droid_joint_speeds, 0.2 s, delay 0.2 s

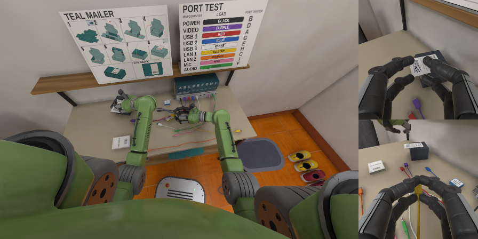R joints -8 -34 86 37 93 -84 30, 494 80 139, 20 92 -35, 98 -22 0, 0, tips 18 -2 147, 18 7 147, -18 8 147, -18 -9 147. L joints 0 -32 68 75 92 100 -59, 495 405 188, 31 83 -47, 94 -35 0, 13, tips 18 15 146, 18 -14 147, -18 -14 147, -18 15 147. Torso joints 698. Base. Camera 100 9 730, 52 7 -85, 13 -99 0

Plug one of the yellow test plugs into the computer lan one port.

[0.06, 0.05, -0.03, 0.01, -0.39, 0.67, 0.13, 1.00, 0.000, 0.000, 0.000, 0.000, 0.000, 0.000, 0.000, 0.000, 0.000, 0.000, 0.000, 0.000, 0.00, 0.00, 0.00, 0.00, 0.00, 0.00, 0.00, 0.90, 0.000, 0.000, 0.000, 0.000, 0.000, 0.000, 0.000, 0.000, 0.000, 0.000, 0.000, 0.000, 0.000, 0.000, 0.000, 0.00]
